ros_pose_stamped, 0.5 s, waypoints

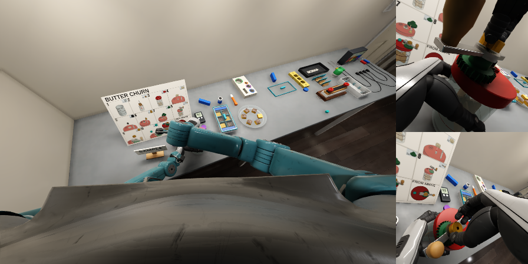R 372 11 199, 0 0 -100, 88 -47 0, 27, tips 14 24 125, 25 66 125, 6 66 125. L 392 -11 78, 30 -88 -37, -95 -33 0, 96, tips 15 13 122, 20 -100 126, 4 -98 126. Base. Head -3 61. Camera 80 -2 743, 49 -2 -87, -5 -100 0
right_pose: {position: {x: 0.3723, y: 0.0106, z: 0.1987}, orientation: {x: 0.858, y: 0.514, z: 0.001, w: 0.001}}
right_gripper: {position: 0.0268}
right_thumb: {thumb_x: 0.0142, thumb_y: 0.0241, thumb_z: 0.1246}
right_index: {index_x: 0.0246, index_y: 0.0656, index_z: 0.1248}
right_middle: {middle_x: 0.0063, middle_y: 0.0662, middle_z: 0.1249}
left_pose: {position: {x: 0.3920, y: -0.0109, z: 0.0779}, orientation: {x: 0.673, y: -0.480, z: 0.457, w: 0.326}}
left_gripper: {position: 0.0960}
left_thumb: {thumb_x: 0.0147, thumb_y: 0.0130, thumb_z: 0.1223}
left_index: {index_x: 0.0204, index_y: -0.1004, index_z: 0.1258}
left_middle: {middle_x: 0.0041, middle_y: -0.0979, middle_z: 0.1259}
base: {forward: 0.0000, left: 0.0000, turn_left: 0.000}
head: {pan: -0.047, tilt: 1.062}

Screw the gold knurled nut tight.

right_pose: {position: {x: 0.3716, y: 0.0094, z: 0.2006}, orientation: {x: 0.491, y: 0.871, z: -0.002, w: 0.000}}
right_gripper: {position: 0.0306}
right_thumb: {thumb_x: 0.0147, thumb_y: 0.0230, thumb_z: 0.1241}
right_index: {index_x: 0.0245, index_y: 0.0674, index_z: 0.1249}
right_middle: {middle_x: 0.0063, middle_y: 0.0678, middle_z: 0.1249}
left_pose: {position: {x: 0.3916, y: -0.0111, z: 0.0777}, orientation: {x: 0.674, y: -0.480, z: 0.458, w: 0.325}}
left_gripper: {position: 0.0822}
left_thumb: {thumb_x: 0.0133, thumb_y: -0.0033, thumb_z: 0.1254}
left_index: {index_x: 0.0197, index_y: -0.0877, index_z: 0.1285}
left_middle: {middle_x: 0.0041, middle_y: -0.0875, middle_z: 0.1262}
base: {forward: 0.0000, left: -0.0001, turn_left: 0.000}
head: {pan: -0.045, tilt: 1.061}
